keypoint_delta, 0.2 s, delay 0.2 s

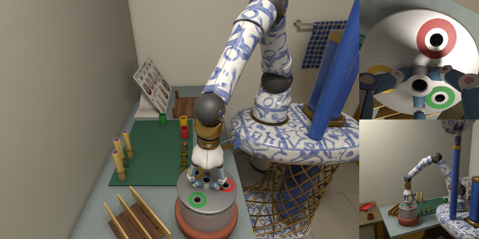R 57 496 423, 0 100 1, -16 1 -99, 28, tips 0 -21 146, 19 11 145, -20 12 145. Camera 692, -3 54 84, 100 5 0

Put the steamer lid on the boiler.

R500512500497500483501500512t500530482i464478470m535477472
